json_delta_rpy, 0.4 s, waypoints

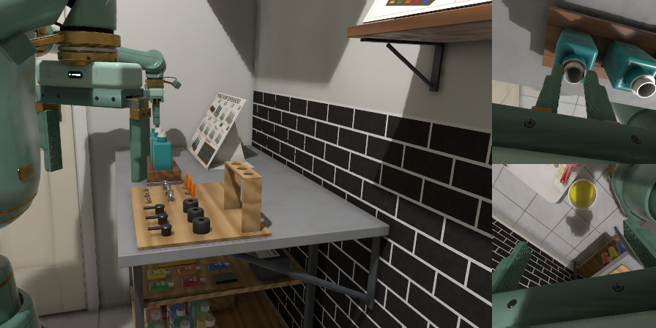R 385 -314 257, -1 0 -100, -94 34 0, 110. L 296 692 178, 1 0 -100, 26 -97 0, 26. Base. Camera 536 -784 375, 6 97 -23, 100 -6 3

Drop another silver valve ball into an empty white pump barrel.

{"right": {"position": {"x": 0.1, "y": -0.1, "z": -0.1}}, "left": {"position": {"x": -0.4, "y": -0.8, "z": 9.6}}}
